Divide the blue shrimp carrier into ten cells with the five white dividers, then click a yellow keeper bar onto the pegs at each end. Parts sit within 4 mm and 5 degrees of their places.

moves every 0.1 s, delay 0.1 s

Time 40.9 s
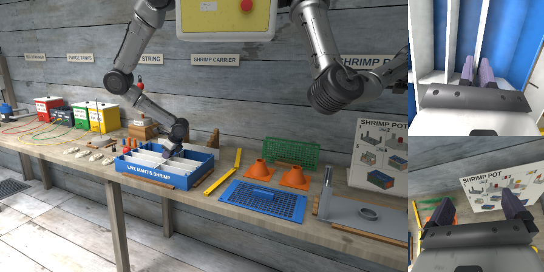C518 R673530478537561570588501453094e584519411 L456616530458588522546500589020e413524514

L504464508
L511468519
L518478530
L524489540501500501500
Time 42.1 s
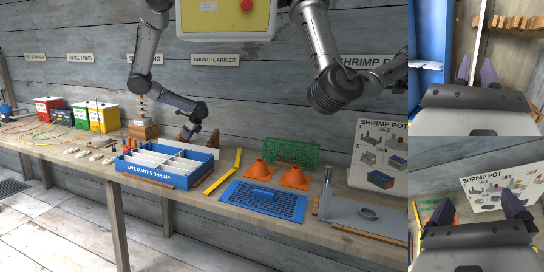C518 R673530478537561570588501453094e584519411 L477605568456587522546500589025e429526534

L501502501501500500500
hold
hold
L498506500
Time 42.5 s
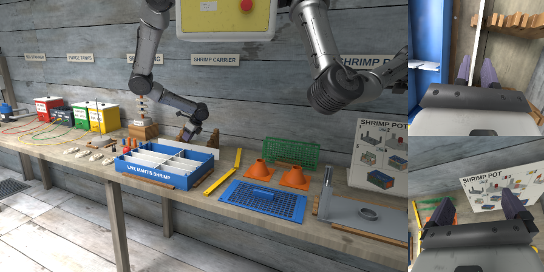C518 R673530478537561570588501453094e584519411 L478607568456587523546500589025e431526534

L497513501
L496518501
L495521502500500500489
L495519502
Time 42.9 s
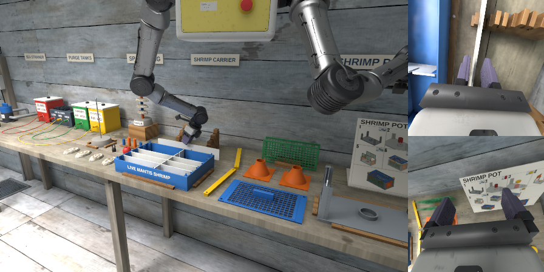C518 R673530478537561570588501453094e584519411 L476613569456587523546500589025e433527533

L497514501500500500476
L499507501
hold
L500500500
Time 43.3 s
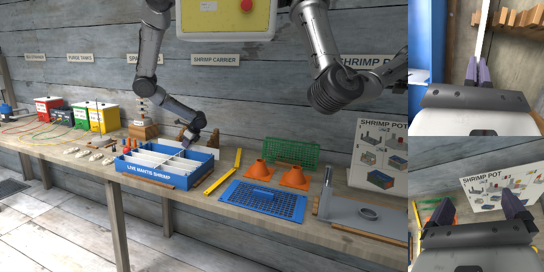C518 R673530478537561570588501453094e584519411 L475618569456587523546500589004e435529533

L500499500
L500493500
L500483500
L498469498
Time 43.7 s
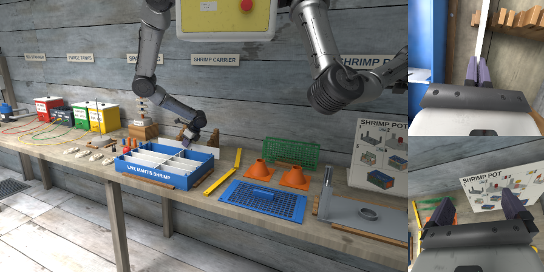C518 R674530478537561570588501453094e584519411 L475616569456587523546500589004e435528533

L495458493
L489460480
L482470467
L477482456
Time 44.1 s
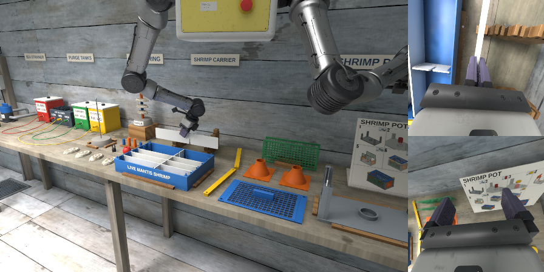C518 R673530478537561570588501453094e584519411 L472599563457587523546499589004e424524532

L475491453e470489481
L478499458
L483506469
L491512482
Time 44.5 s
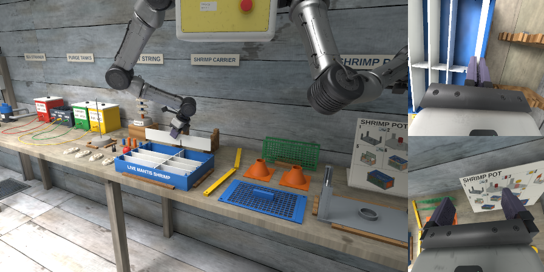C518 R673530478537561570588501453094e584519411 L462596545456587523546500589004e411519524

L497514493
L500509498
hold
hold
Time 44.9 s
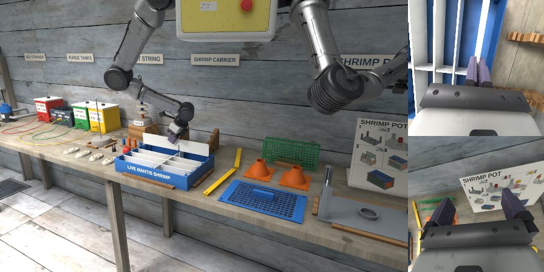C518 R674530478537561570588501453094e584519411 L461601541456587523546500589004e411520521

hold
L500503501
L499506501
L500509500
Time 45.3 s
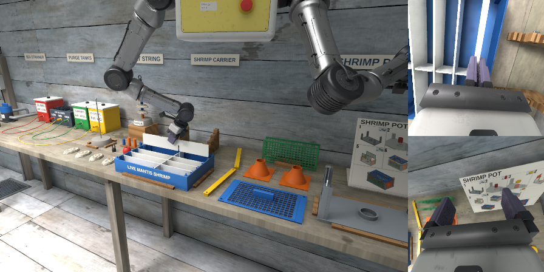C518 R673530478537561570588501453094e584519411 L461602542456587523546500589004e411520521

L500513500
L500518500
L500522500
L500524500
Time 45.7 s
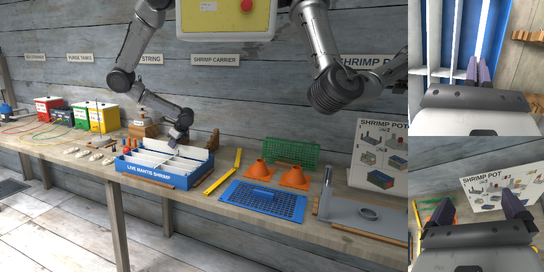C518 R673530478537561570588501453094e584519411 L461607542456587523546500589004e413522521

L500523500
L500518500
L500512500
hold
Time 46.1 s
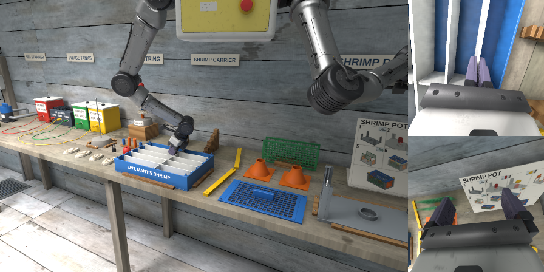C518 R673530478537561570588501453094e584519411 L461617541456587523546500589004e418526519

L500501500
hold
hold
L500500500500500500512
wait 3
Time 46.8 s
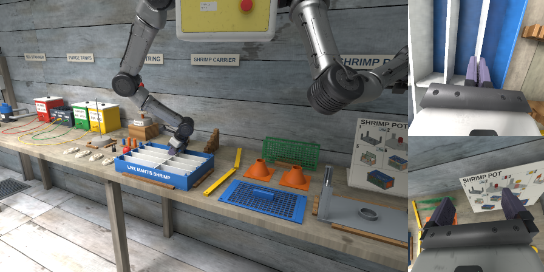C518 R673530478537561570588501453094e584519411 L461619541456587523546500589004e419526519

hold
hold
L501499500
L501492500
L501482501500501500531
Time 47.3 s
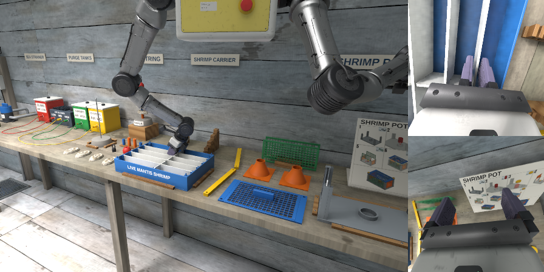C518 R673530478537561570588501453094e584519411 L461619541456587523546500589016e419526519

L505472502500503500500
L514468503500506500500
L532479505500514500500
L547494507500521501500
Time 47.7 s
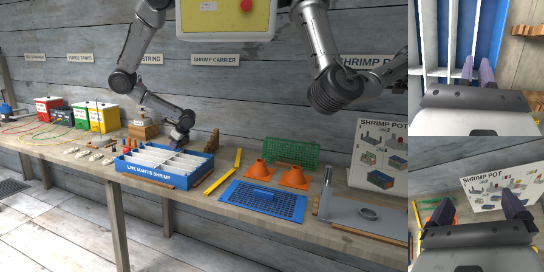C518 R673530478537561570588501453094e584519411 L464607542457587525550500587018e415523521

L558504508501524501500e538515517
L561507509501526500500
L561508510500526500500
L561509509500526500500
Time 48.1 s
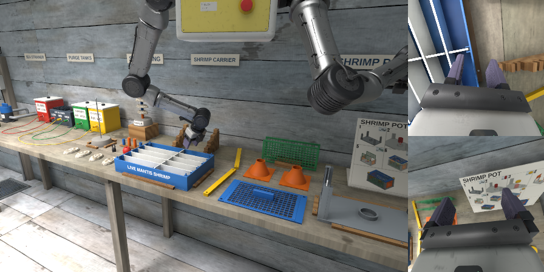C518 R674530478537561570588501453094e584519411 L484607545466586537573500568047e430529527

L562509508501527500500
L562508508501527500500
L561508508500526500500
L561508508500526500500
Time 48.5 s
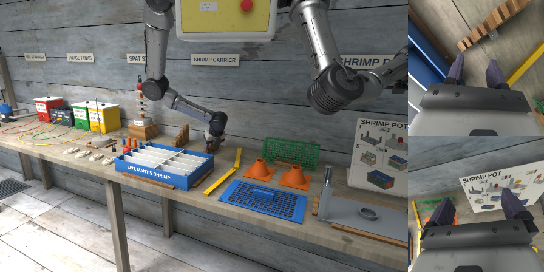C518 R673530478537561570588501453094e584519411 L511611549483586548594500533047e450532533

L560508507500525500500
L555507506500523500500
L540505505500517499500
L525503503500511499500
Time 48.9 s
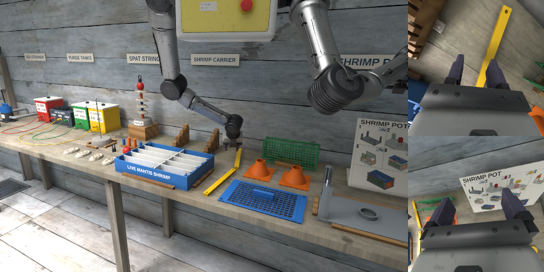C518 R673530478537561570588501453094e584519411 L538615553502586552600501495047e469532537

L510501501500506500500
L503500500
hold
hold
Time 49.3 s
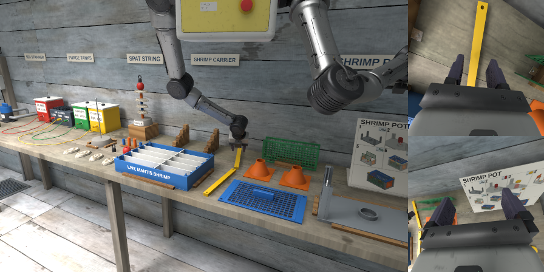C518 R673530478537561570588501453094e584519411 L547616554510586551598500480047e474531537

L500506501
L500513503
L501518504500499500500
L501521505500499500489
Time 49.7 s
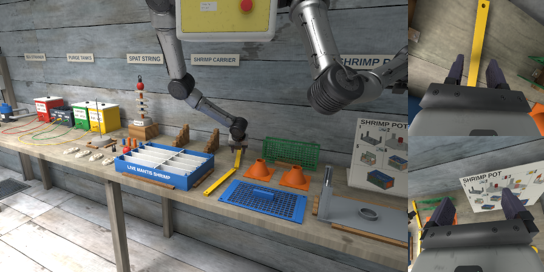C518 R673530478537561570588501453094e584519411 L547619555510585551598500480047e476532536

L501519504
L501514503500500500460
L500507502500500500460
L499502500500500500461
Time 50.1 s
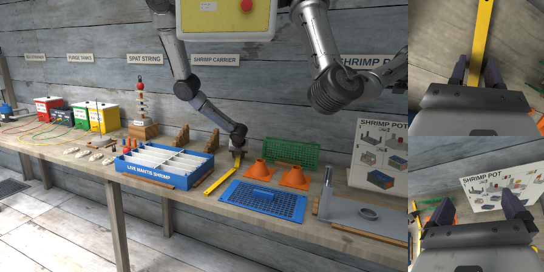C518 R673530478537561570588501453094e584519411 L548626557510585551598500481039e482532532

L500500500
hold
hold
L500499500
L500492500
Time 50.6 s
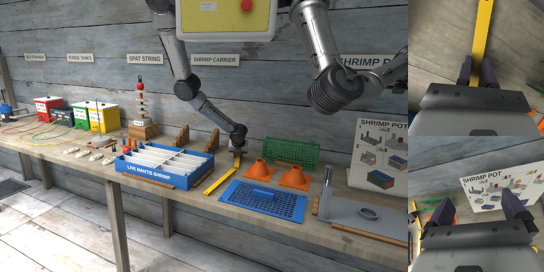C518 R673530478537561570588501453094e584519411 L548627557510585551598500481021e483532532

L499482499e487496513
L496468497500501500500
L491457492500502500500
L481459481500503500500
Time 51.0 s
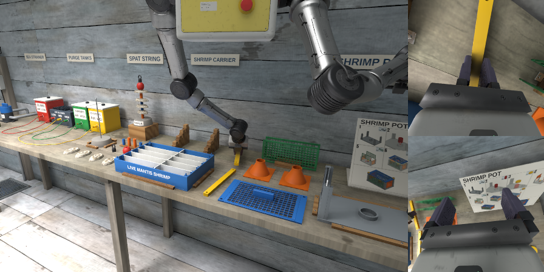C518 R674530478537561570588501453094e584519411 L547619556510585551598500480021e477531537

L472466471500504500500
L465478463500506500500
L461489459500506500500
L460495457500506500500
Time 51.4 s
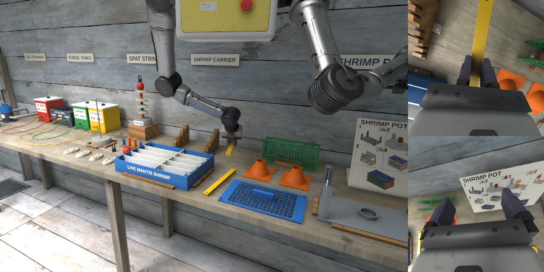C518 R673530478537561570588501453094e584519411 L536604545514586550596500474021e458530541

L460496458500506500500e466499490
L460496458500507500500e468498490
L460496458500507500500e469498488
L460497458500506500500
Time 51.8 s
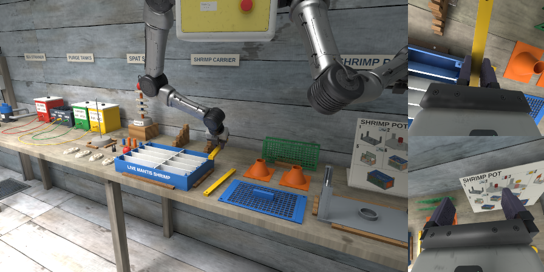C518 R673530478537561570588501453094e584519411 L519601526519585548593500464021e442529536

L461497460500506500500
L467500465500505501500
L475506473500504501500
L487512485
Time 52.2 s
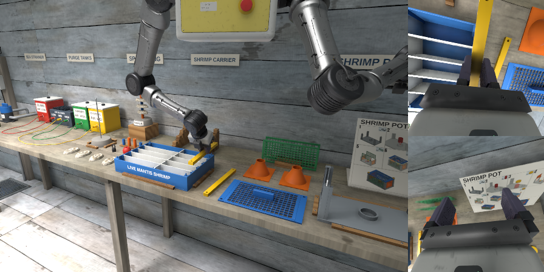C518 R673530478537561570588501453094e584519411 L503600510523585547590500457021e430528530

L495514495
L499510499
hold
hold
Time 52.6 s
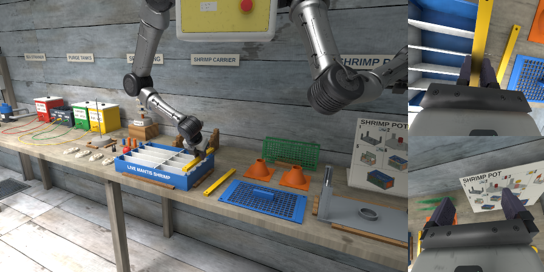C518 R674530478537561570588501453094e584519411 L498605504523585546589500454021e429529527

hold
L501502501
L501505501
L500507501
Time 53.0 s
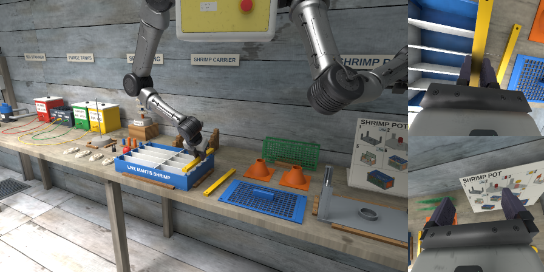C518 R673530478537561570588501453094e584519411 L498606504523586546589500454021e429529527

L500507501
L500507500
L500507500
hold
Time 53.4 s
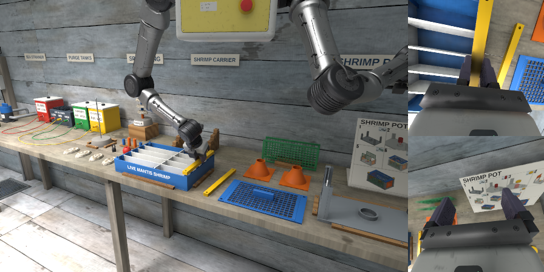C518 R673530478537561570588501453094e584519411 L499609505523586546589500454021e430530526

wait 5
L499500501
hold
hold
L500504501
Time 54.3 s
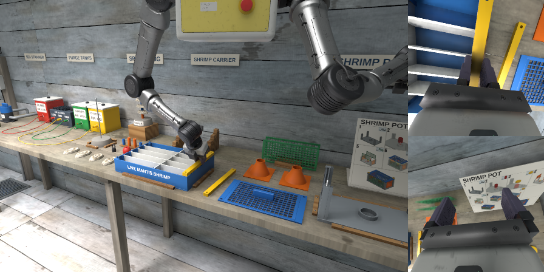C518 R674530478537561570588501453094e584519411 L498610505523586546589500454021e431530526

L500507501
L499509501
L499512501
hold
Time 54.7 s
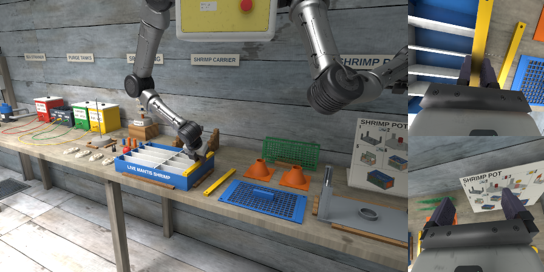C518 R673530478537561570588501453094e584519411 L499610505524585546589500454021e431530525

hold
L499506502e503501503
L499502502e502499504
L499500501
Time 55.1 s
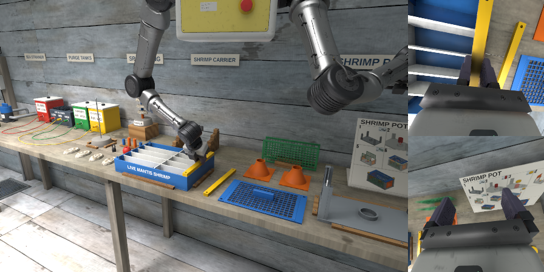C518 R674530478537561570588501453094e584519411 L499611505524586546589500454021e431530526

L499499501
L499497501
hold
L499497500500501500500
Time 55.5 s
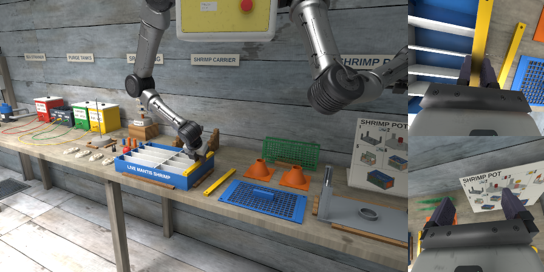C518 R674530478537561570588501453094e584519411 L498610505524585546589500455021e431530526

hold
hold
hold
L500500500
L500502500500501501513
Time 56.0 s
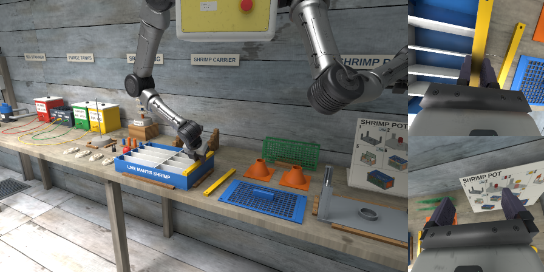C518 R674530478537561570588501453094e584519411 L498610505524585546589499455021e431529527

hold
hold
L500500500500500500500
hold
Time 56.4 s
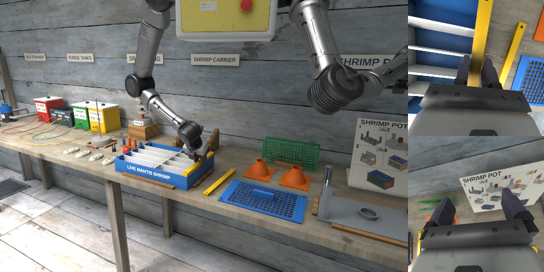C518 R673530478537561570588501453094e584519411 L498610505524586546589500454031e431530526

hold
L500499500500501500512
L500492500
L500483500
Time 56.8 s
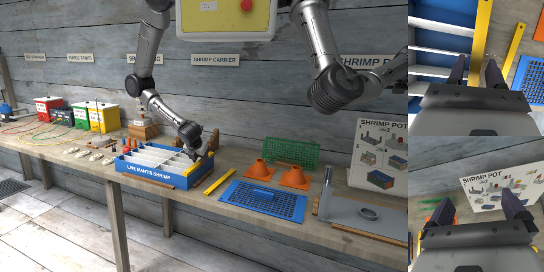C518 R673530478537561570588501453094e584519411 L498610505524585546589500454046e431530526

L501475499
L504473497
L511484493500501500500
L520500488499502500500
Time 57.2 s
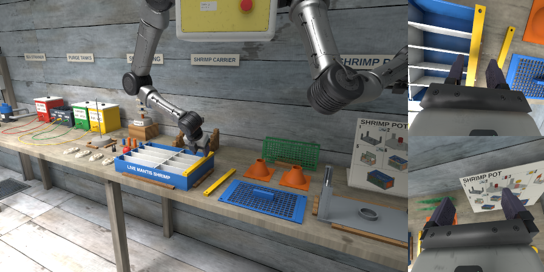C518 R673530478537561570588501453094e584519411 L500600504524586546589500454046e428528528

L528517483499503501500e530515491
L531528479499504501500e537518486
L532530479499504500500e536516482
L528527481499503501500e533513482
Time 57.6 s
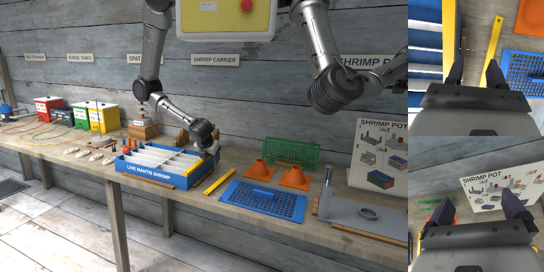C518 R674530478537561570588501453094e584519411 L512608496526586543586500449046e440534524

L520520486499502501500
L513512492499502500500
L505505496
hold
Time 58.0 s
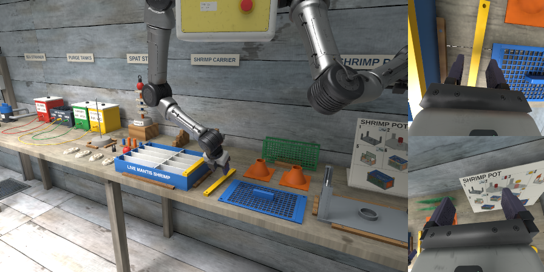C518 R673530478537561570588501453094e584519411 L520616491526587542584500446046e451538517

L500500500
hold
L500501501
L501506502
L502512503
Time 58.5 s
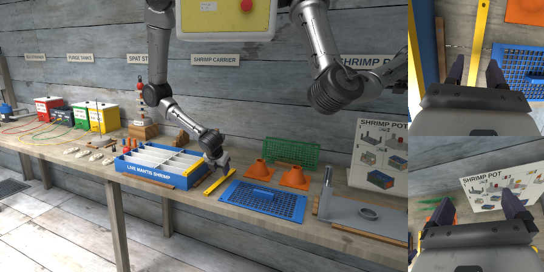C518 R673530478537561570588501453094e584519411 L520616491527587542584500446046e451538517

L503518503
L503521504500500500489
L502518504
L502514503500500500460
